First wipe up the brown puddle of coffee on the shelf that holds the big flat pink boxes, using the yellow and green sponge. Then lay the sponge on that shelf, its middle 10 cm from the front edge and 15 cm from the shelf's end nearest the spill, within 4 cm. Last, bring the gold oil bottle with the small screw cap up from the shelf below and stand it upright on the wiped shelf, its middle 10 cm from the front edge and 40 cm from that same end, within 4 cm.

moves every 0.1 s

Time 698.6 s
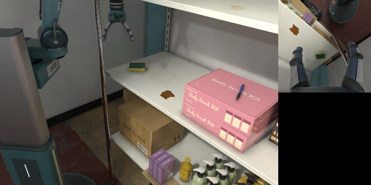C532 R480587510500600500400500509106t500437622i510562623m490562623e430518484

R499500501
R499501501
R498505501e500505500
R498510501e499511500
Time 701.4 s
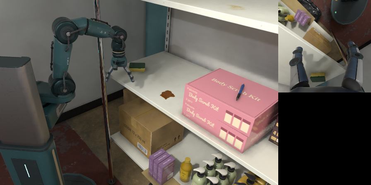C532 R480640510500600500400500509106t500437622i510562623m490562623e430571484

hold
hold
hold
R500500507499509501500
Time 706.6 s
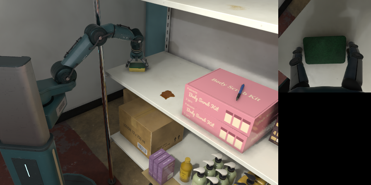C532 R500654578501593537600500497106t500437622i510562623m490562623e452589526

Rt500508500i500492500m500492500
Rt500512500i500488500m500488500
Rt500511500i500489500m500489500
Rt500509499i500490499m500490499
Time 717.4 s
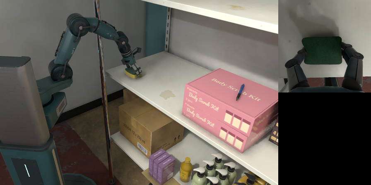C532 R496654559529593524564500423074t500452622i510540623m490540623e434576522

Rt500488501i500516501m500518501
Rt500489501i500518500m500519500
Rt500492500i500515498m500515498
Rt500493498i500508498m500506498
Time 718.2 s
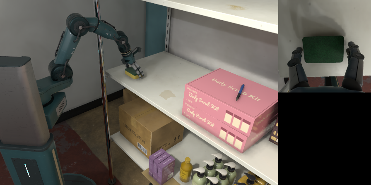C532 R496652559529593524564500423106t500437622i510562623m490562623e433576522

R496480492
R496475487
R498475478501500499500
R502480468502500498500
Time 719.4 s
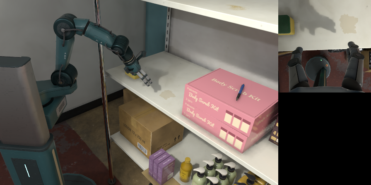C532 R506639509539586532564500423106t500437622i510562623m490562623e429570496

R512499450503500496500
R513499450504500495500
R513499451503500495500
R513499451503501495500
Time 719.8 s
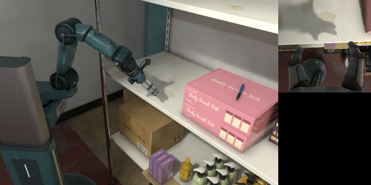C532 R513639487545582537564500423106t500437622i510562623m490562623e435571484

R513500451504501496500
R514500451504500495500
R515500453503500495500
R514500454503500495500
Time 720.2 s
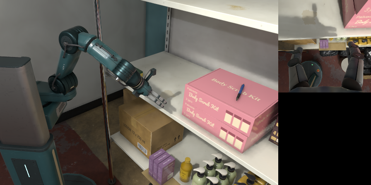C532 R520639465550576541564500423106t500437622i510562623m490562623e443575470

R512499460503500495500
R509499467503500496500
R506499479
R502500491
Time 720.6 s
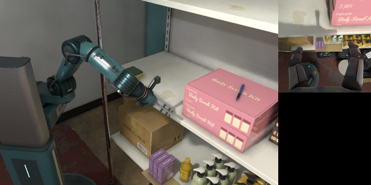C532 R524638452553572544564500423106t500437622i510562623m490562623e448580458

R499500500500501499500
hold
hold
hold
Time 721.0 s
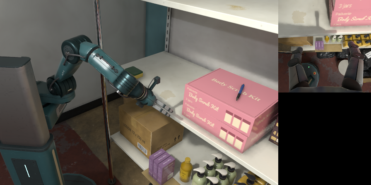C532 R524639452554572544563500423106t500437622i510562623m490562623e447580458

R500502501
R500506501e500506496
R499509501e499511496
R498511501e499514499
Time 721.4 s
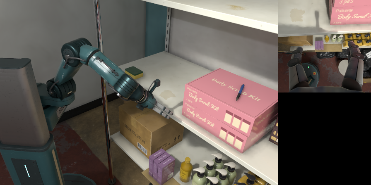C532 R524642452554572544563500423106t500437622i510562623m490562623e447582457

R499514502e500516500
R499518502e501519499
R499521501e501521499
R499523501e502522499
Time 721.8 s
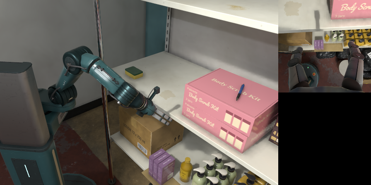C532 R524651452554572544563500423106t500437622i510562623m490562623e447590457

R499524501e502522499
R499523501e501522499
R499521501e501522499
R499520501e501521499
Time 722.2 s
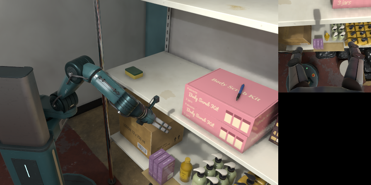C532 R524661452554572544563500423106t500437622i510562623m490562623e448600457

R499519501e501520499
R499518501e500520499
R499519501e500521499
R499520501e501522500
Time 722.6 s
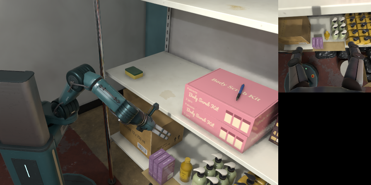C532 R524670452554572544563500423106t500437622i510562623m490562623e447609457

R499521502e501522500
R499521502e501522499
R499520501e501522499
R499520500e501522499
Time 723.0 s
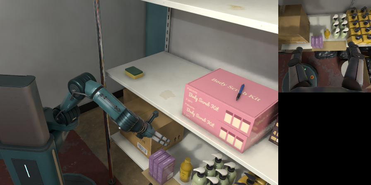C532 R524680452554572544563500423106t500437622i510562623m490562623e448618457

R499520501e501521499
R499519501e501520499
R499519501e501520499
R499519501e501520500
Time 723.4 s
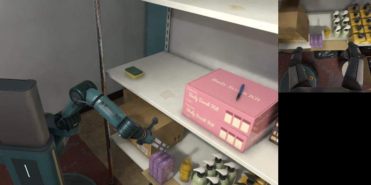C532 R524687452554572544563500423106t500437622i510562623m490562623e448627457

R499518501e501520500
R499518501e500520499
R499520501e501521499
R499520501e501521499
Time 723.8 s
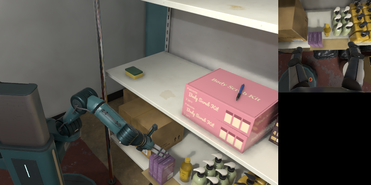C532 R524697452554572544563500423106t500437622i510562623m490562623e448636457

R499519501e501521499
R499520501e501521499
R499520501e501521499
R499520501e501521499
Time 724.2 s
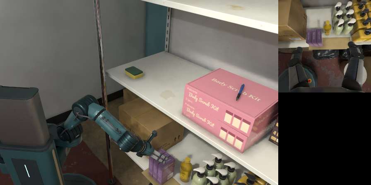C532 R524706452554572544563500423106t500437622i510562623m490562623e448645457

R499520501e501521499
R499518501e501521500
R500519501e501521499
R500520501e501521499
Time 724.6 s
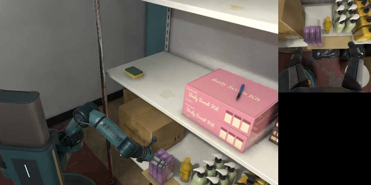C532 R524715452554572544563500423106t500437622i510562623m490562623e448654457

R499520501e501521499
R499519501e500521500
R499520501e501522499
R499521501e501522499
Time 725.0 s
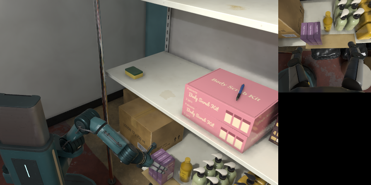C532 R524725452554572544563500423106t500437622i510562623m490562623e447663457

R499521501e501522499
R499520501e501522499
R499519501e501522500
R500517501e500521500
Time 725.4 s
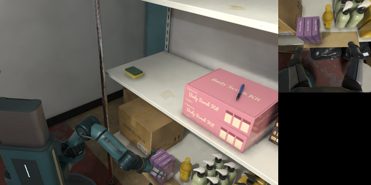C532 R524734452554572544563500423106t500437622i510562623m490562623e447673457

R500514501e500519499
R499511500e500515499
R499507501e501510500
R499504501
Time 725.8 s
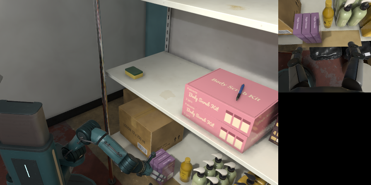C532 R524738452554572544563500423106t500437622i510562623m490562623e447679457

hold
hold
hold
R509501507501500499500t500506500i500494500m500494500
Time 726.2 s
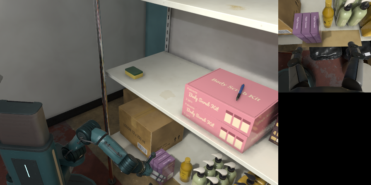C532 R524738452554572544563500423106t500437622i510562623m490561623e447679457

R519501513502501498500t500513500i500487500m500488500
R526502518502502497500t500513500i500488500m500488500
R531502521502503496500t500510500i500490500m500490500
R534502524503503495500t500500501i500499501m500499501
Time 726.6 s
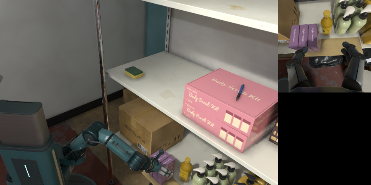C532 R537739460559567545561500421082t500451622i510548623m490548623e453683460

R535502524503503495500t500496500i500497500m500497500
R535502524503504495500t500499500
R536502524503504495500t500502499
R535501524503503495500t500503500i500501500m500501500
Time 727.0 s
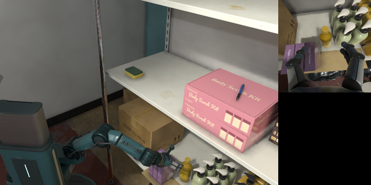C532 R553740471565561545557500418082t500450622i510546623m490546623e462690464

R533501522503503495500t500506500i500496500m500496500
R528501519502503496500t500502500i500500499m500500499
R521501515502503497500t500504500i500497500m500497500
R511500508t500499500i500502500m500502500
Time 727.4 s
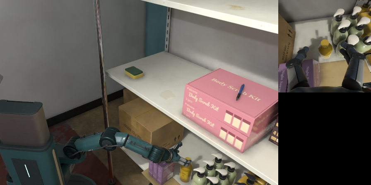C532 R564741479569557545554501416076t500454622i510545623m490544623e469699467

R503499503t500499500
R500499501500500499500t500499500
hold
hold
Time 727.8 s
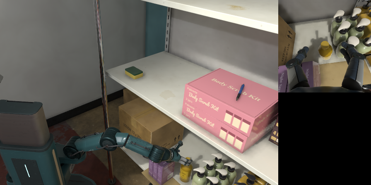C532 R564741479570556545554500416079t500453622i510546623m490546623e470699468

hold
hold
hold
hold
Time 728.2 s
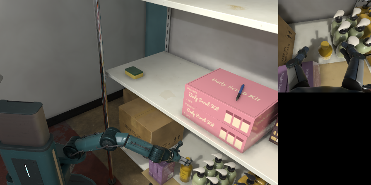C532 R564741479570556545554500416079t500453622i510546623m490546623e470699468

hold
R504504504500500499500t500498500i500502500m500502500
R509508506501500498500
R512511507502499497500
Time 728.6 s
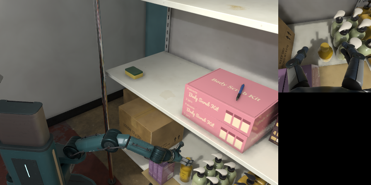C532 R567743480570554546554500416082t500452622i510548623m490547623e471702468

R514514506502499497500
R513516506501499497500
R509518505501500497500
R505519505501500498500
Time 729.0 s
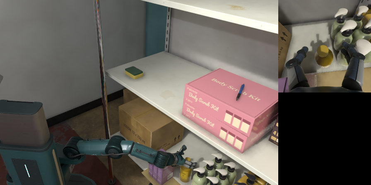C532 R572751483572551548555500417082t500451622i510548623m490548623e475713468

R503519503
R501519501
R499519500
R498518500
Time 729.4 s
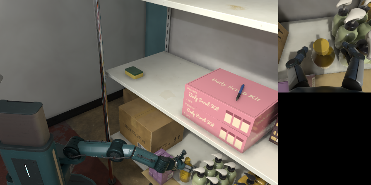C532 R573760483572550548555500417082t500451622i510548623m490548623e477719468

R499518501
R499516501
R498514501
R498510501
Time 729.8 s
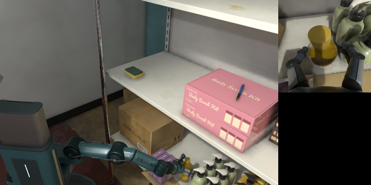C532 R573767483572550548555500417082t500451622i510547623m490548623e477723468

R498508501
R499504500
hold
hold
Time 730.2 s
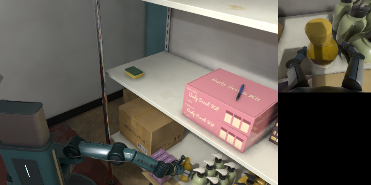C532 R573768483572550548555500417082t500451622i510547624m490548623e477725468

Ri500502499
Rt500505500i500498500m500496500
R498499501t500513500i500489500m500489500
Rt500512500i500489500m500489500
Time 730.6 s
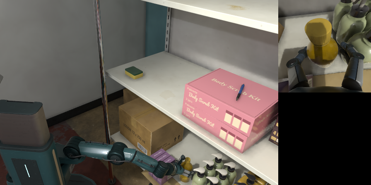C532 R573768483572550548555500417069t500458623i510542624m490542623e477724468

Ri500489500m500489500
Rt500497500i500501500m500500499
Rt500506500i500496500m500494500
Rt500519498i500487499m500485499
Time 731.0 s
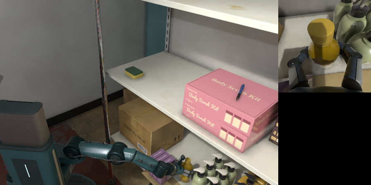C532 R572768483572550548555500417062t500460623i510536624m490538623e477724468

Rt500527495i500481497m500479497
Rm500479497
R498500501t500530492i500476494m500472494
hold
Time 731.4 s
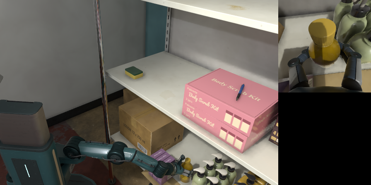C532 R572768483572550548555500417058t500463622i510534623m490537623e477724468

R498499501
Ri500476495
R498500501
hold
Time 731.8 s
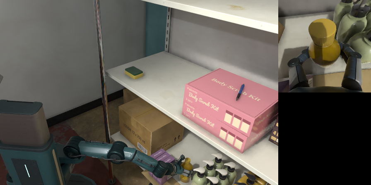C532 R572768483572550548555500417058t500464622i510534623m490537623e477723468

Rt500528494i500477495
hold
hold
R500494500
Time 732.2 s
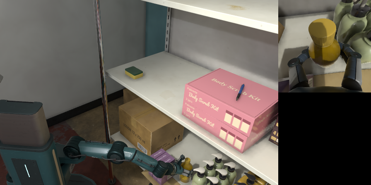C532 R572768483572550548555500417058t500464622i510534623m490537623e477723468

R501488499
R501479498
R501473498
R499468498
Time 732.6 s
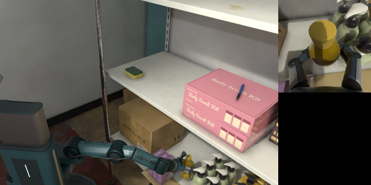C532 R573761482572550548555500417058t500463622i510534623m490537623e477720467

R497467498
R492468495
R486471490
R478477484500501500500
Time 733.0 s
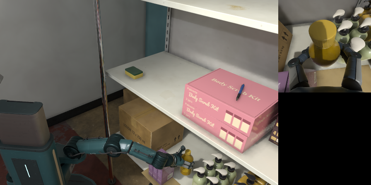C532 R569747479572550548555500416058t500463622i510534623m490537623e474709467

R472484479e481465490
R467490475500501500500
R464493472500502500500
R463495472500502500500
